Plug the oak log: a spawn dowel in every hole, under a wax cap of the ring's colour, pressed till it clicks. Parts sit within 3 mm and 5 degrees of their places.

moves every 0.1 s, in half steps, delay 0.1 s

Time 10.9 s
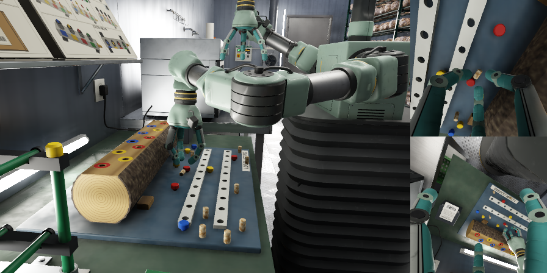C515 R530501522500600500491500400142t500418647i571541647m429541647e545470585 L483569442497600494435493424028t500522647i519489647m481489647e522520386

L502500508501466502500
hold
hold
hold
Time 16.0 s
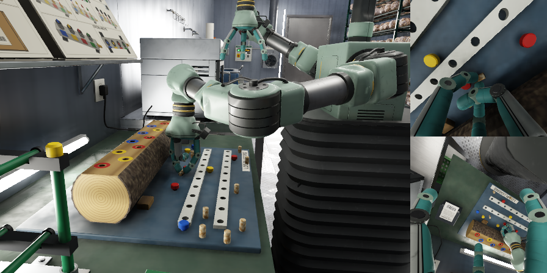C515 R530501522500600500491500400142t500418647i571541647m429541647e545470584 L482578444498600494470493405015t500475610i509496646m489495647e522525389

hold
L503492501
L504482500
L507474496500498500500
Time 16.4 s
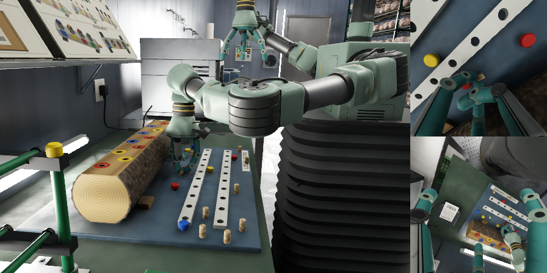C515 R530501522500600500491500400142t500418647i571541647m429541647e545470584 L482577444498600494470493405015t500475609i510495648m491494647e522525389

L512472486500494500500
L519476470501488502500
L531478451500484500500
L538480435500478500500
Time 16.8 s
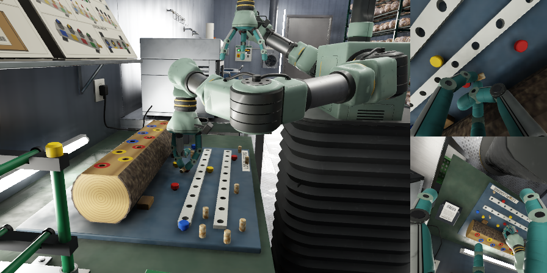C515 R530501522500600500491500400142t500418647i571541647m429541647e545470584 L485573440498600494475493403015t500476609i510495648m491493647e523523385

L545480427500476500500
L542482429500478500500
L538486438500482500500
L528488458499486498500
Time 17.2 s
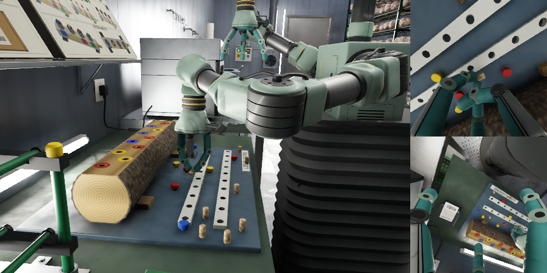C515 R530501522500600500491500400142t500418647i571541647m429541647e545470584 L491571430498600494486493401015t500475609i510495648m491493647e529522377

hold
hold
L503496498
hold
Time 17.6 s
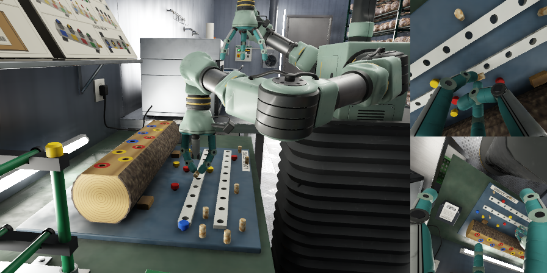C515 R530501522500600500491500400142t500418647i571541647m429541647e545470584 L493570426499600493491493401015t500476609i510495648m491493647e532522373

hold
hold
hold
L501510502
L501520502
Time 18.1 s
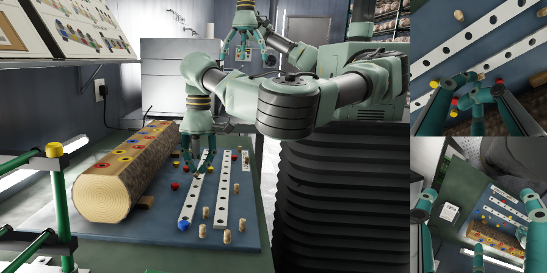C515 R530501522500600500491500400142t500418647i571541647m429541647e545470584 L493570426500600493490493401015t500476609i510495648m491493647e532522372

L501526502
L501522502
L501514502
L503508501
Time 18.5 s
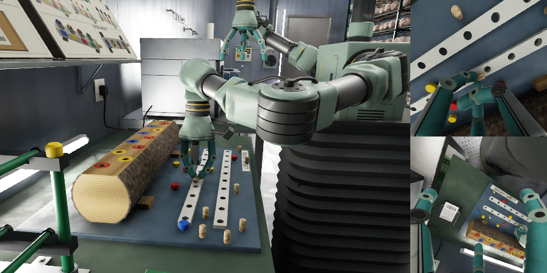C515 R530501522500600500491500400142t500418647i571541647m429541647e545470584 L493574426500600493490493401015t500475609i510495648m491493647e532524372

hold
L503500501
hold
hold
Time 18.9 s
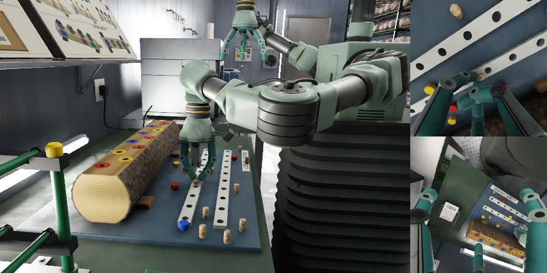C515 R530501522500600500491500400142t500418647i571541647m429541647e545470584 L493575426500600493490493401015t500476609i510496648m491493647e532525372

Lt500500499i503498500m497498500
hold
Lt500500498
Li503498500m497498500
Li503498500m497499500
Lt500499501m497499500
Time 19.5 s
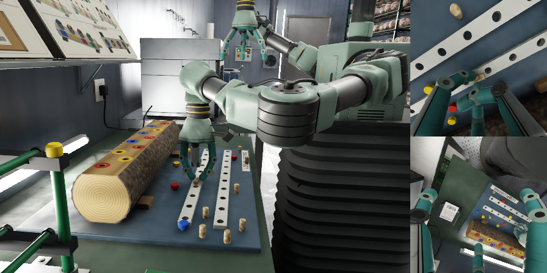C515 R530501522500600500491500400142t500418647i571541647m429541647e545470584 L493575426500600493490493401020t500475607i513494647m488491647e532525373

Li502498500m497500500
Lt500499503i502498500m497499500
Lt500500503i502498500m497499500
Lt500500503i503498500m497499500
Lm497499500
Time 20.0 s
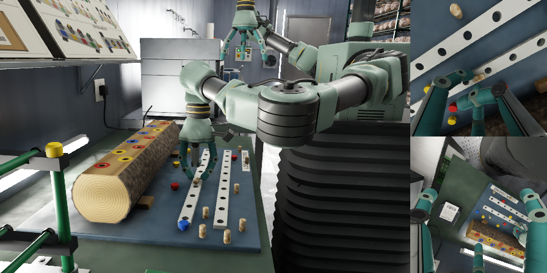C515 R530501522500600500491500400142t500418647i571541647m429541647e545470584 L493575426500600493490493401026t500475610i517491647m484490647e532525373

Li503498500m497499500
Lt500500499m497499500
Li502499499m498499500
L503490501
L503476501501502502500
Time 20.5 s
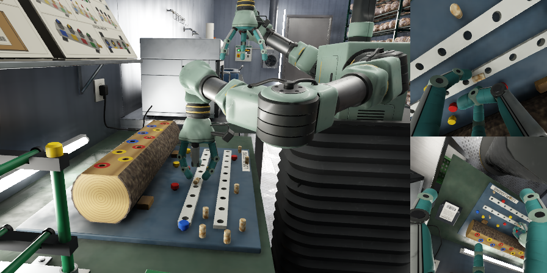C515 R530501522500600500491500400142t500418647i571541647m429541647e545470584 L493575426500600493490493401031t500474610i519489647m480489647e532525373

L503470501503510501500t500500501
L502474499506524499500
L502484499509540495500
L501492497513554495500t500500499
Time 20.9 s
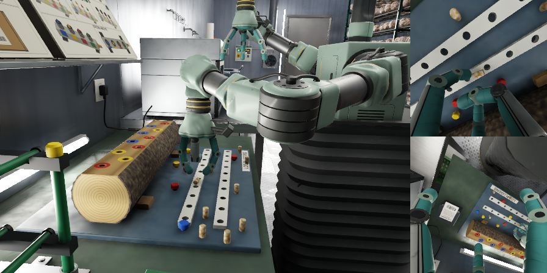C515 R530501522500600500491500400142t500418647i571541647m429541647e545470584 L493572426499600495484495402031t500475611i520489646m480489647e533523372

L501494497518564494500
L500494496520572495500
L500492496521576497500
L500492496522578501500t500500501
